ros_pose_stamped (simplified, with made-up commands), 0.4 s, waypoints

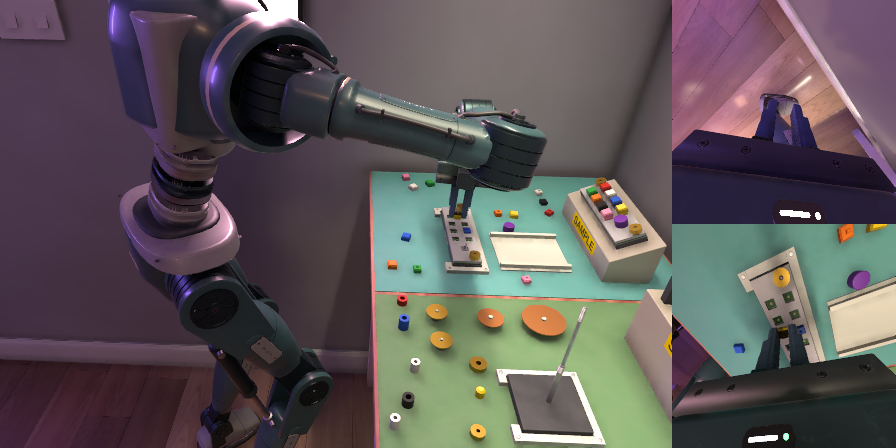R 458 -216 861, 0 1 -100, 72 -69 0, 14. L -7 320 404, -2 -1 -100, 100 1 -3, 21. Base. Camera -250 -831 1454, 45 68 -57, 84 -54 1
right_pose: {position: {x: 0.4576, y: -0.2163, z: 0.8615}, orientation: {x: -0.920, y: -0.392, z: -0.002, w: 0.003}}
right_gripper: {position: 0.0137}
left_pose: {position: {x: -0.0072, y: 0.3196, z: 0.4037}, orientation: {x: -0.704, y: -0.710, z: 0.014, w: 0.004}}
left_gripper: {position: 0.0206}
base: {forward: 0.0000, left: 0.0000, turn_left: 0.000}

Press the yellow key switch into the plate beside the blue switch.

right_pose: {position: {x: 0.4473, y: -0.2649, z: 0.8538}, orientation: {x: -0.890, y: -0.455, z: 0.001, w: 0.000}}
right_gripper: {position: 0.0067}
left_pose: {position: {x: -0.0071, y: 0.3196, z: 0.4036}, orientation: {x: -0.704, y: -0.710, z: 0.014, w: 0.004}}
base: {forward: -0.0001, left: 0.0001, turn_left: 0.000}
